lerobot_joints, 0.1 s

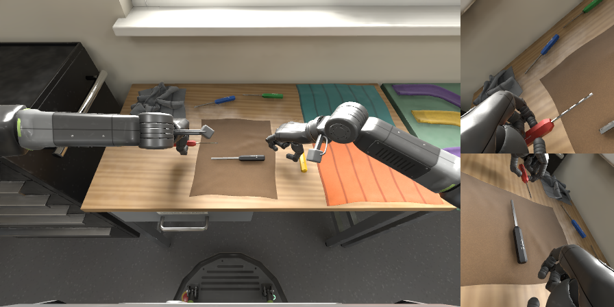R joints 53 53 -62 110 68 -55 -3, 454 -159 809, -1 0 -100, 60 80 0, 16, tips 17 24 107, 17 69 108, 6 43 74, -10 40 66, -21 40 59. L joints 89 42 -107 116 38 -69 90, 477 138 819, 0 0 -100, -100 -1 0, 6, tips 18 -32 106, 18 -60 107, 6 -45 63, -10 -43 56, -22 -42 51. Torso joints 258. Base. Head 0 52. Camera 101 0 1335, 56 0 -83, 0 -100 0
{"right_j1.pos": 52.8, "right_j2.pos": 52.7, "right_j3.pos": -61.7, "right_j4.pos": 109.7, "right_j5.pos": 67.8, "right_j6.pos": -55.3, "right_j7.pos": -3.2, "right_grip.pos": 17, "right_thumb_x.pos": 17.5, "right_thumb_y.pos": 24.4, "right_thumb_z.pos": 106.6, "right_index_x.pos": 17.3, "right_index_y.pos": 68.5, "right_index_z.pos": 107.9, "right_middle_x.pos": 6.4, "right_middle_y.pos": 43.2, "right_middle_z.pos": 74.3, "right_ring_x.pos": -9.8, "right_ring_y.pos": 40.2, "right_ring_z.pos": 66.0, "right_little_x.pos": -21.1, "right_little_y.pos": 39.6, "right_little_z.pos": 59.3, "left_j1.pos": 88.7, "left_j2.pos": 42.0, "left_j3.pos": -107.2, "left_j4.pos": 115.9, "left_j5.pos": 37.7, "left_j6.pos": -69.0, "left_j7.pos": 90.2, "left_grip.pos": 6, "left_thumb_x.pos": 18.2, "left_thumb_y.pos": -32.3, "left_thumb_z.pos": 106.1, "left_index_x.pos": 18.1, "left_index_y.pos": -60.5, "left_index_z.pos": 107.4, "left_middle_x.pos": 6.3, "left_middle_y.pos": -45.4, "left_middle_z.pos": 62.8, "left_ring_x.pos": -10.0, "left_ring_y.pos": -42.5, "left_ring_z.pos": 55.9, "left_little_x.pos": -21.9, "left_little_y.pos": -41.6, "left_little_z.pos": 50.7, "t1.pos": 258.1, "forward.pos": 0.0, "left.pos": 0.0, "turn_left.pos": 0.0, "pan.pos": 0.0, "tilt.pos": 51.9}

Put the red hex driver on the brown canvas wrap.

{"right_j1.pos": 53.7, "right_j2.pos": 54.4, "right_j3.pos": -61.5, "right_j4.pos": 106.2, "right_j5.pos": 78.3, "right_j6.pos": -55.4, "right_j7.pos": -18.5, "right_grip.pos": 17, "right_thumb_x.pos": 17.4, "right_thumb_y.pos": 24.3, "right_thumb_z.pos": 106.6, "right_index_x.pos": 17.4, "right_index_y.pos": 68.6, "right_index_z.pos": 107.9, "right_middle_x.pos": 6.4, "right_middle_y.pos": 43.2, "right_middle_z.pos": 74.4, "right_ring_x.pos": -9.9, "right_ring_y.pos": 40.2, "right_ring_z.pos": 65.7, "right_little_x.pos": -20.8, "right_little_y.pos": 39.6, "right_little_z.pos": 59.3, "left_j1.pos": 87.7, "left_j2.pos": 37.4, "left_j3.pos": -106.8, "left_j4.pos": 116.6, "left_j5.pos": 36.9, "left_j6.pos": -72.3, "left_j7.pos": 93.3, "left_grip.pos": 0, "left_thumb_x.pos": 18.7, "left_thumb_y.pos": -38.0, "left_thumb_z.pos": 103.6, "left_index_x.pos": 19.1, "left_index_y.pos": -54.2, "left_index_z.pos": 104.4, "left_middle_x.pos": 6.3, "left_middle_y.pos": -45.4, "left_middle_z.pos": 62.7, "left_ring_x.pos": -10.1, "left_ring_y.pos": -42.8, "left_ring_z.pos": 55.8, "left_little_x.pos": -21.5, "left_little_y.pos": -41.6, "left_little_z.pos": 50.6, "t1.pos": 257.7, "forward.pos": 0.0, "left.pos": 0.1, "turn_left.pos": 0.0, "pan.pos": -0.1, "tilt.pos": 51.9}
